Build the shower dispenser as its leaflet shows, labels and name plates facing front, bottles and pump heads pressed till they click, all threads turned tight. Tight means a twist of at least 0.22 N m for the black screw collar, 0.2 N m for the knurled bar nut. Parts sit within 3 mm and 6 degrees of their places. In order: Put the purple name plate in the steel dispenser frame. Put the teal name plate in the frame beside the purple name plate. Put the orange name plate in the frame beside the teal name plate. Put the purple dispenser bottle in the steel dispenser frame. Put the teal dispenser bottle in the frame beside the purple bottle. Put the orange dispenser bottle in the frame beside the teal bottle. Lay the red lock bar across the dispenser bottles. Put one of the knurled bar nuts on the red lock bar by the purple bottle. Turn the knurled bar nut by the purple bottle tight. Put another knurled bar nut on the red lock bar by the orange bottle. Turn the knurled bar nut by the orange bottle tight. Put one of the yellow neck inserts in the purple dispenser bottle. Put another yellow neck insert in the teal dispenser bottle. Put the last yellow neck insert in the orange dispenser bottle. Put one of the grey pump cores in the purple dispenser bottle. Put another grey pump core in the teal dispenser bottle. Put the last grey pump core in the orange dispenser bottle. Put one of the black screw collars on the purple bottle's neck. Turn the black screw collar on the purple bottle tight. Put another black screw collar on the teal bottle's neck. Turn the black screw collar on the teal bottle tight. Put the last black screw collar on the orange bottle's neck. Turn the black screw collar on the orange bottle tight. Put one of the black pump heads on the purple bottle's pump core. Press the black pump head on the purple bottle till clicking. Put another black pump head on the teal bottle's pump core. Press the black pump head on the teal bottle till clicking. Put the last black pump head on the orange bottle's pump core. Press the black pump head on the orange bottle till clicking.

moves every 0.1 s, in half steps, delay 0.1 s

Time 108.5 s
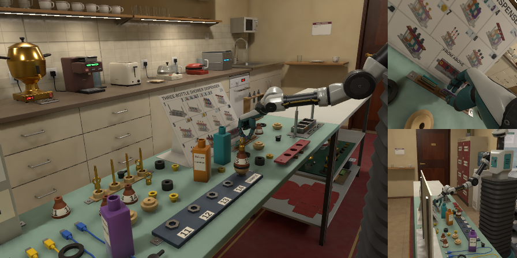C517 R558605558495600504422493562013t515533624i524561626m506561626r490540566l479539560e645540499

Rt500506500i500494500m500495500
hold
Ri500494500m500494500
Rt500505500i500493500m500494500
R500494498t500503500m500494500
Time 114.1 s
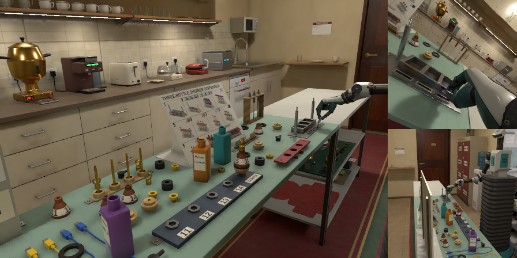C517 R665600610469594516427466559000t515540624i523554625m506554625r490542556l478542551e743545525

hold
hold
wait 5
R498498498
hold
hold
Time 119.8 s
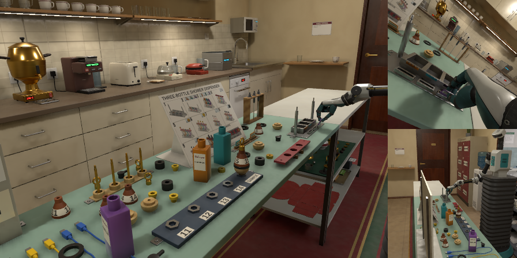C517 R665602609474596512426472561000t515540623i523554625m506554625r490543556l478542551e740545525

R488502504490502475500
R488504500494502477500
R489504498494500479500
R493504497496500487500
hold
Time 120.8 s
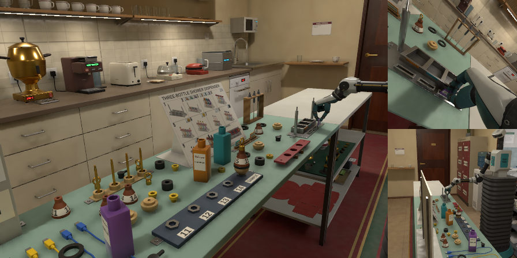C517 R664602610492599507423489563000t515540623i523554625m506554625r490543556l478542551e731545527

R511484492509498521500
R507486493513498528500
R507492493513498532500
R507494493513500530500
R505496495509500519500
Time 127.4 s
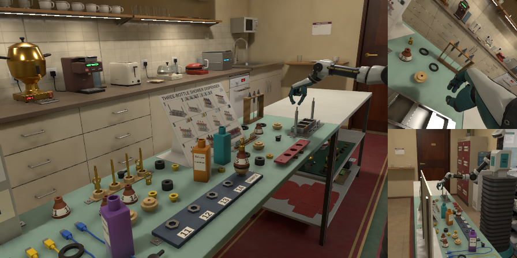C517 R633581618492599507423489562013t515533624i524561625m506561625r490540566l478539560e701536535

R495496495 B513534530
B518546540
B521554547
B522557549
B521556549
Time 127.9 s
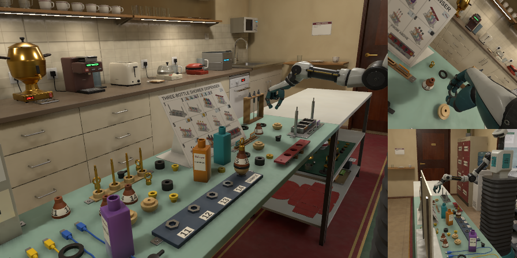C517 R587581592491599506414490551013t515533624i524561625m506561625r490540566l478539560e668536520

B519549544
B515539536
B510527525
B504513512
hold
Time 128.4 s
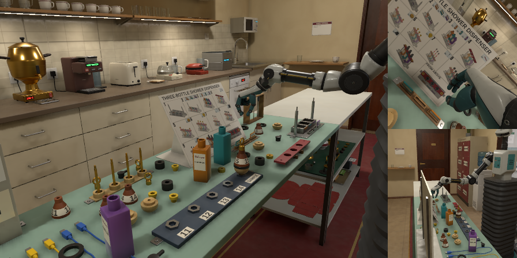C517 R556581568491599505409490541013t515533624i524561625m506561625r490540566l478539560e645536506

hold
hold
hold
hold
hold
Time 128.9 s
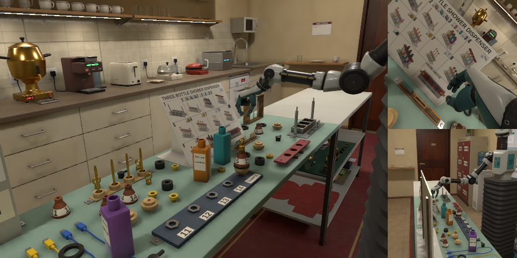C517 R557581570490599505409489541013t515533624i524561625m506561625r490540566l478539560e645536506

hold
hold
hold
hold
R493504481500504500500
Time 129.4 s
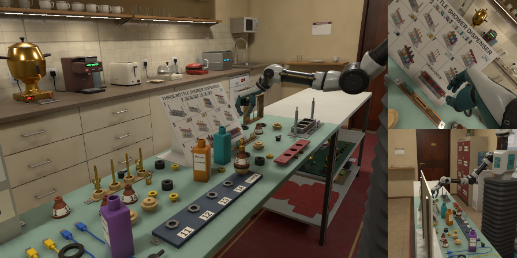C517 R557581570490599505409489541013t515533624i524561625m506561625r490540566l478539560e645536506

R483512460500508500500
R476522437500514498500
R472526426500518498500
R468534416497522496500
R466538418497522496500
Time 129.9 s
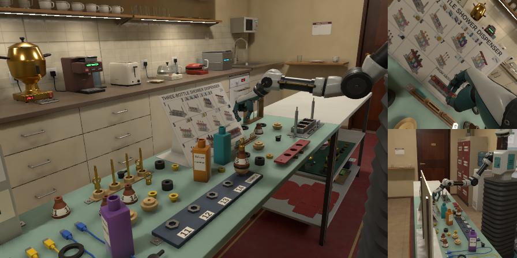C517 R551587555492600504415491552013t515533624i524561625m506561625r490540566l478539560e641539494

R471542434500520498500
R480546455500516498500
R492544475500510498500
R498534490500506500500
R501520496
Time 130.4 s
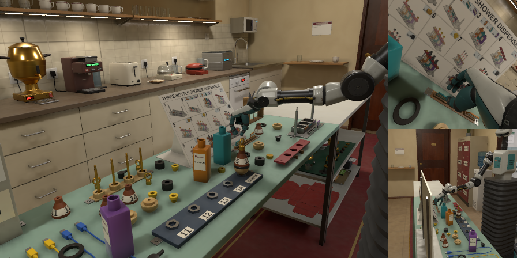C517 R547598545495600504422493562013t515533624i524561625m506561625r490540566l478539560e636539486

hold
hold
hold
R502496498
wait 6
R502508498
R502520500
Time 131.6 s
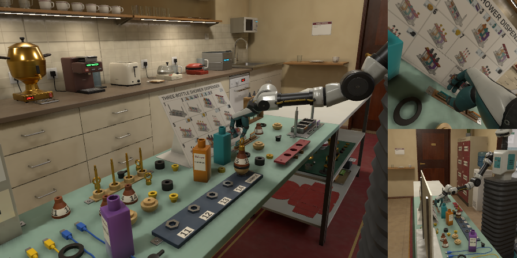C517 R547599545494600504422493562013t515533624i524561625m506561625r490540566l478539560e635539486

R502526500
R500520498
hold
R502500498
R502496498
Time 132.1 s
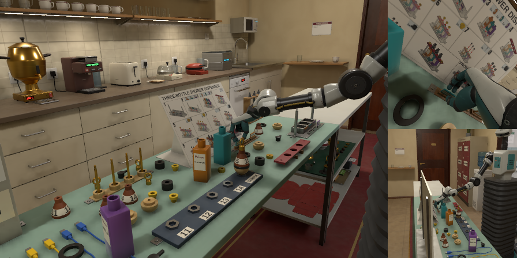C517 R547605545494600504422493562013t515533624i524561625m506561625r490540566l478539560e634538487

hold
hold
Rt500503501i500495500m500496501
hold
Rt500504500i500494500m500495500
Rt500506500i500494500m500494500
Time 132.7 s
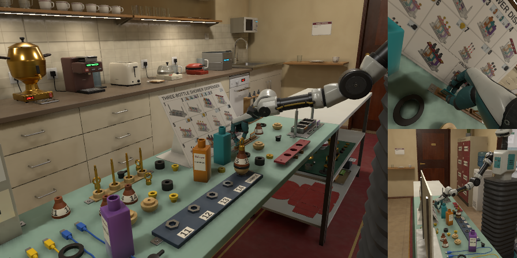C517 R547605545494600504422493562006t515535625i524556626m506557626r490540566l478539560e634538487

Ri500494500m500494500
Rt500505500i500497500m500495500
Rt501505498i499496498m500498498l501500499
Rt501511496i498494497m500496497r500500497l501501498
Rt502517493i498494497m499495496l501500497
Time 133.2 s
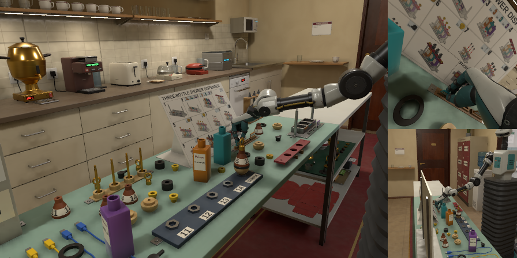C517 R547605545494600504422493562000t515537625i524551626m506553625r490541565l479539559e634538487

Ri499495497r500500497l501500497
R502488498t502516494i499495497r500500497l501500497
R502472498t502515494i499495497m500496498r500500497
R502450498i498495497r500500497l500500498
R502432498i499495497r500500497l500500498
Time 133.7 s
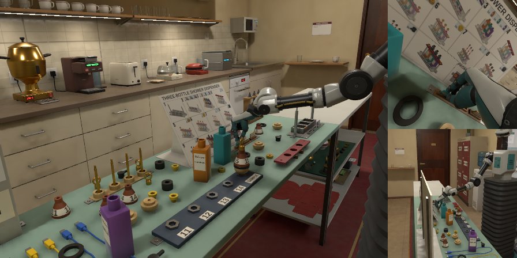C517 R547600545494600504422493562000t514537624i523550626m506553625r490540560l479539555e636539487

R502418498
R500410498i499497498r500501498l500501498
R499410496
R499416496
R502430498i499497498r499501499l500501499
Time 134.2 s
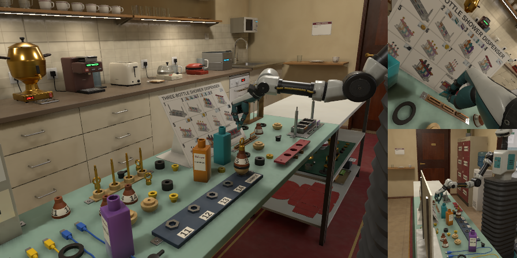C517 R547579545494600505422493562000t514537624i523550625m506553625r491541558l479540552e637540485

R500442498
R500460498
R500478498i500497498r500501499l500501499
hold
R502496498
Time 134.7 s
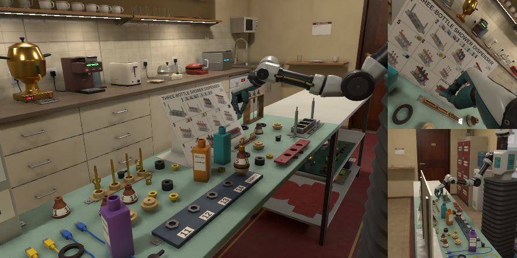C517 R547572545494600504422493562000t514537624i523550625m506553625r490542556l478542551e635539486

hold
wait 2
R502486498
R501476496
R502476498
Rt504515495i499497498
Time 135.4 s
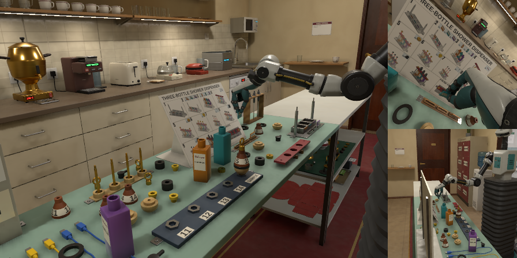C517 R547570545494600504422493562000t514537624i523550625m506553625r490542556l478542551e635538486

hold
hold
B499498498
B497493494
R502496498 B493485487
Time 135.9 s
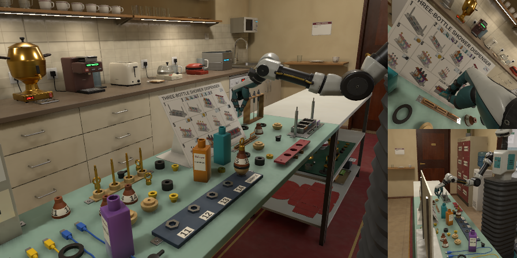C517 R549569547495600505422493563000t514537624i523550625m506553625r490542556l478542551e636538487

B489477480
B485470474
B483464469
B481461466
B480459464
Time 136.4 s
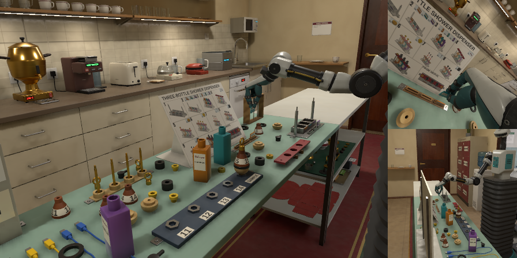C517 R575569569495600505429493570000t514537624i523550625m506553625r490542556l478542551e656539501

B480460465
B481461466
B483464469
B485469473
Rt505516495i499497498 B488475478
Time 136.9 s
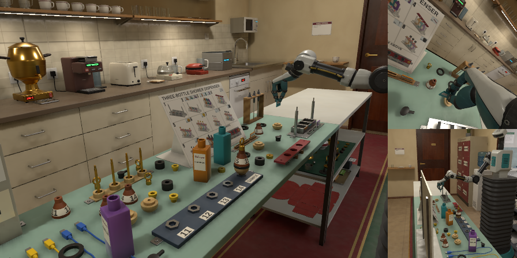C517 R606569590495600505437493577000t514537624i523550625m506553625r490542556l478542551e681538515

B491482484
B496490492
hold
hold
hold
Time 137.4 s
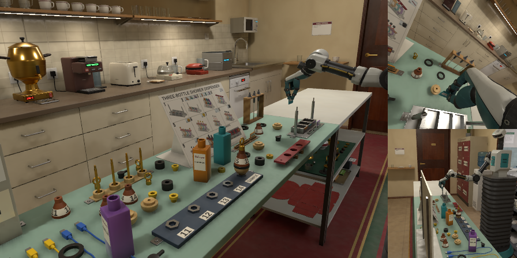C517 R618569597495600506440493580000t514538624i523550626m506553625r490542556l478542551e688538517

hold
hold
hold
hold
hold
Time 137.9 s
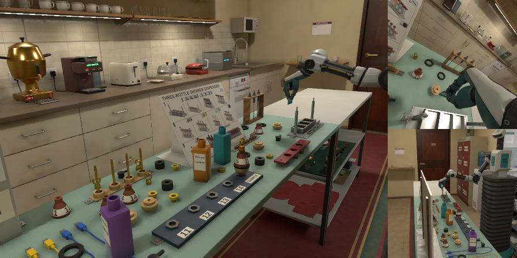C517 R618569597496600506440493580000t514538624i523550626m506553625r490542556l478542551e688538518

hold
hold
R504498497
R520506497503498504500
R542518497503498506500
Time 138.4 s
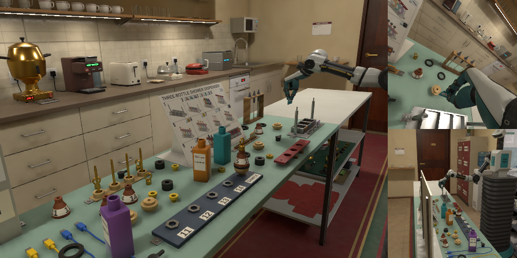C517 R619570597495600506439492579000t515538624i523550626m506553625r490542556l478542551e689539517

R566532497506496509500
R583542497508494515500
R597552496509492519500
R603554495509492519500
R603554497509492519500
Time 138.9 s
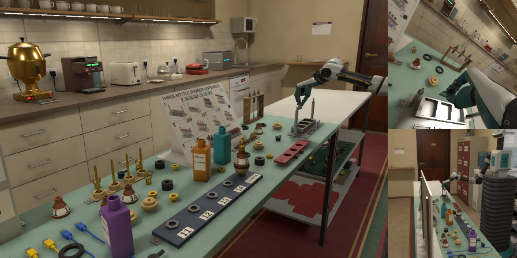C517 R636580597484598511438481576000t515538624i523550626m506553625r490542556l478542551e715550514

R595556497509494519500
R570560497509496517500
R544562497506496513500
R518554497503498508500
R506542499
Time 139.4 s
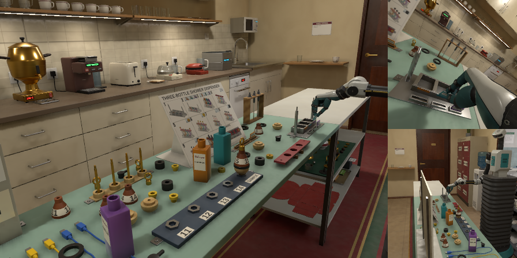C517 R654596597470594516438467571000t515538624i523550626m506553625r490542556l478542551e736551512

R498524498
hold
hold
hold
hold
hold
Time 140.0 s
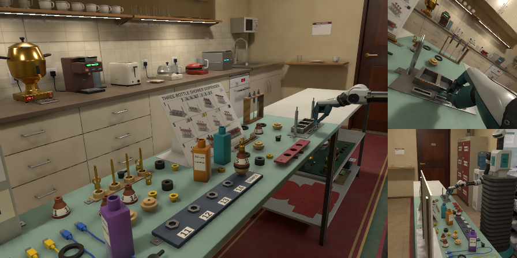C517 R654599597470594517438467571000t515538624i523550626m506553625r490542556l478542551e735551511

hold
R498502498498496500500
R498506498494494501500
R498508498
R498506498
R499504496
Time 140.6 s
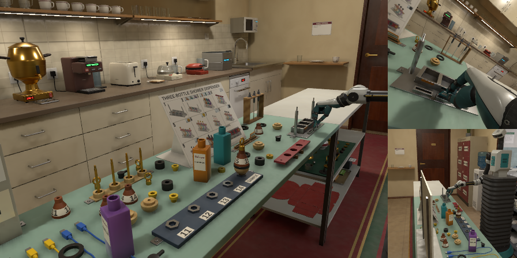C517 R654601597469594513436469570000t515538624i523550626m506553625r490542556l478542551e734551513

R504500497
R506500497
R504500499498500498500
R499500504490500487500
R491500508482500477500
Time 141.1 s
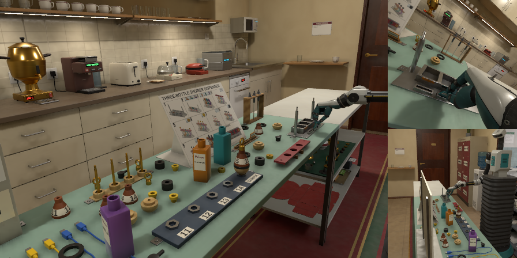C517 R655602597471595511435472571000t515538625i523550626m506553625r490542556l478542551e734551514

R487498506483500472500
R486500502490500473500
R488500500494500477500t504516494i499497498m500496498
R490500500496500478500
R494498499
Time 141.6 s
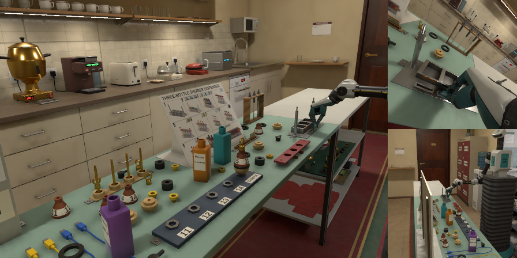C517 R652603598492600502432493573000t515538624i523550626m506554625r490542556l478542551e723549518

R496496499499500494500
hold
hold
hold
R500500498
R498504498
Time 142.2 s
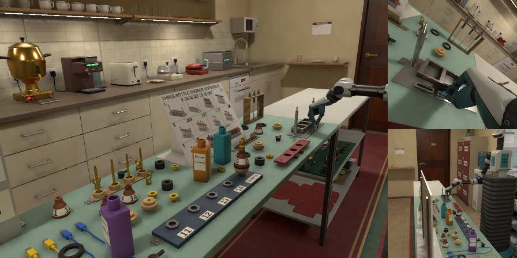C517 R652603598495600501432496573000t515538624i523551626m507554625r490542556l478542551e721549518

R498506498
R498504498
hold
hold
hold
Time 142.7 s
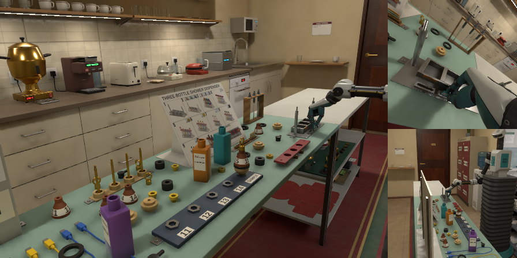C517 R652604598495600501432495573000t515538624i523551626m507554625r490542556l478542551e721549518

hold
hold
R502500498
hold
hold
Rt502508497i500498499m500497499
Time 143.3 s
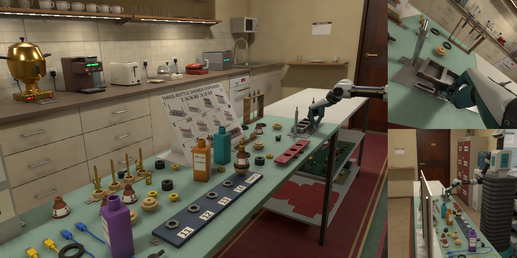C517 R652604598495600501432495573000t515538624i523551626m507554625r490542556l478542551e721549518

Rt500499500i500501500m500499500
Rt500498500i500502501m500502500
Rt500497500i500507502m500505500
Rt501494500i501513501m500508500r500499502l500499501
Ri500514500m500506500r500497503l501497503
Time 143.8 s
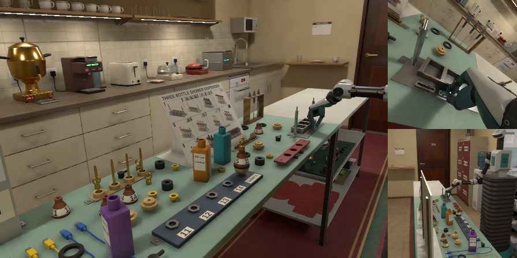C517 R652605598495600501432496573008t514533624i523556627m507557625r490542556l478542551e721549518

Rt501499500i500506499r500498506l500499504
R498496498i500502499m500504501l500499503
R496488501t500502500m500504502r500500503l500500505
R496472501i501501500r500500502
R494454503i501501500r500500502l501500504
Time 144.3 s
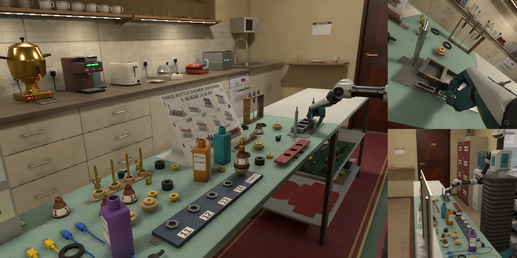C517 R652603598495600501432495573015t515532625i523561625m507563626r490540563l478539558e721549518

R491440508m500499500r500500502
R483438517i500499500m500498499r500500502
R472446527r500500502
R469458531
R470468529
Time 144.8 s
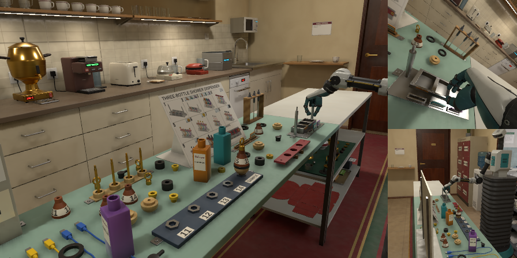C517 R646590604495600501432495573013t515532625i524561625m507561625r490540566l479539560e716546523

R479478520
hold
hold
hold
R502496498
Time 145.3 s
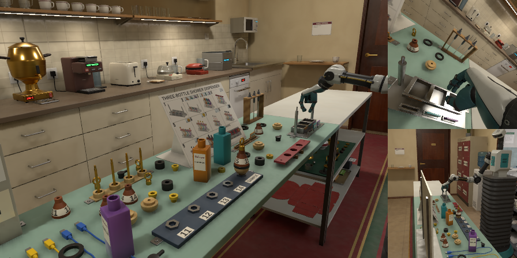C517 R644588606495600501432496573013t515532625i524561625m507561625r490540566l479539560e713545526

hold
hold
B502500505
B507499518
B513499536
B519499552
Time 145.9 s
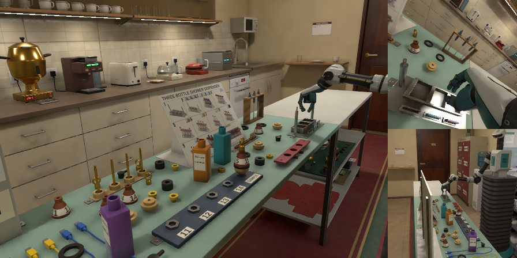C517 R635587604494600501428495569013t515532625i524561625m507561625r490540566l479539560e708545528

B523499561
B524499562
B521499556
B515499542
B508500522
